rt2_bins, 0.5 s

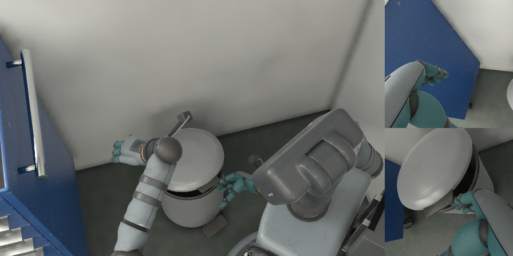R 309 -119 430, 48 77 -42, 50 -64 -58, 96, tips 15 -12 123, 20 107 124, 4 106 125, -13 107 122, -28 104 102. L 467 1 760, 0 0 -100, -100 0 0, 96, tips 15 12 123, 21 -106 124, 4 -106 125, -13 -107 122, -28 -104 102. Camera 26 383 2027, 27 -37 -89, -86 -52 -4

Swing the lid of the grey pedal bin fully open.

0 166 116 209 129 128 106 0 128 128 128 128 128 128 128 128 128 128 128 128 128 128 128 128 128 128 128 128 128 0 128 128 128 128 128 128 128 128 128 128 128 128 128 128 128
